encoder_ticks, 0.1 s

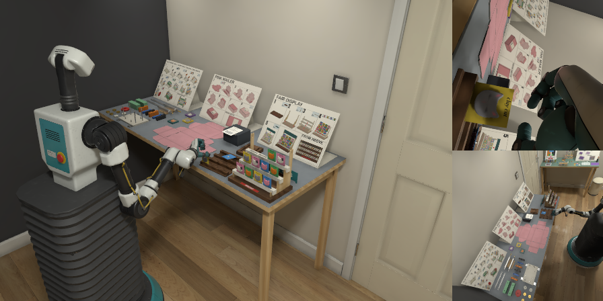R joints 7 6 114 25 -36 -84, 584 -240 893, 87 -36 -33, 45 86 23, 11, tips 17 28 106, 18 64 108, 6 43 74, -10 41 66, -21 39 59. Torso joints 295. Base. Camera -826 -1214 1798, 75 46 -47, 52 -85 0
2127,2112,3349,2330,1641,1091,11,17,28,106,18,64,108,6,43,74,-10,41,66,-21,39,59,295,0,0,2048

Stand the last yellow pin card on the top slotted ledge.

2166,2069,3318,2190,1599,1255,11,17,28,105,18,65,108,6,43,75,-10,41,66,-21,38,59,295,0,0,2048
